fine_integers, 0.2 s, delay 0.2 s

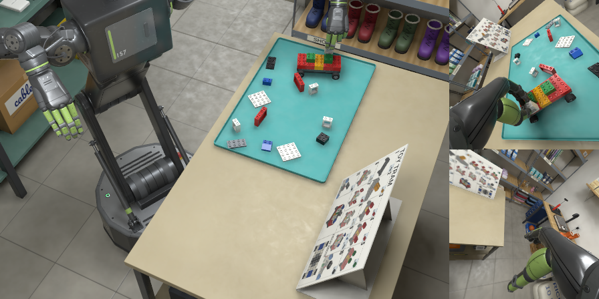R 368 -324 1263, 0 0 -100, 100 0 0, 96, tips 15 -12 123, 21 106 124, 4 106 125, -13 107 122, -28 104 102. L 295 679 932, 0 0 -100, -74 67 0, 10, tips 15 -35 124, 23 -60 125, 7 -60 125, -10 -43 56, -22 -42 51. Base. Camera 1391 -532 2323, -52 34 -78, 58 81 -3
36765,-32440,126296,-22227,-22190,-1,9600,1498,-1206,12306,2111,10565,12424,396,10633,12532,-1253,10669,12162,-2814,10436,10223,29471,67917,93189,12758,-28668,-53,1030,1534,-3492,12426,2349,-6038,12541,699,-6004,12534,-1005,-4305,5581,-2197,-4205,5086,0,0,0

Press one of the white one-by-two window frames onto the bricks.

36773,-32450,126288,-22227,-22188,1,9600,1492,-1200,12307,2112,10562,12425,393,10631,12533,-1256,10666,12164,-2816,10434,10224,29585,67818,93296,12762,-28667,-59,0,1718,-5406,11745,2185,-5139,12238,599,-4938,12048,-1018,-4332,5568,-2144,-4162,5125,-2,-4,-5
